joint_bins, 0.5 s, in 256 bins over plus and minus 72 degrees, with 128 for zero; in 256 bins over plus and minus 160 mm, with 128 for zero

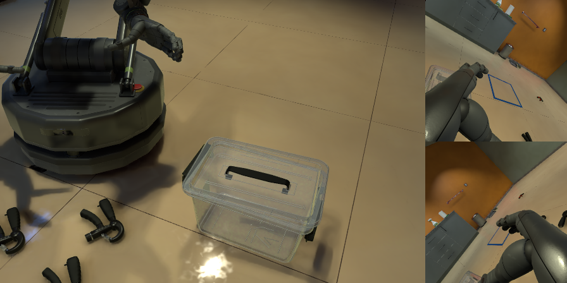R joints -6 21 -19 96 -24 40 109, 343 -64 430, 17 98 -3, 98 -17 13, 96, tips 15 -12 123, 21 106 124, 4 106 125, -13 107 122, -28 104 102. L joints -34 16 -16 121 67 51 20, 306 256 483, 94 -22 -26, -25 -96 -9, 96, tips 15 36 106, 21 -130 107, 4 -131 108, -13 -129 106, -30 -121 88. Torso joints 24. Camera 1126 407 872, -78 2 -62, 1 100 2

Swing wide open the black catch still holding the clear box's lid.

128 128 128 129 128 128 128 255 128 128 128 128 128 128 128 128 128 128 128 128 128 128 128 138 123 140 124 148 116 97 255 128 116 137 128 143 139 128 142 139 128 143 139 130 139 138 128
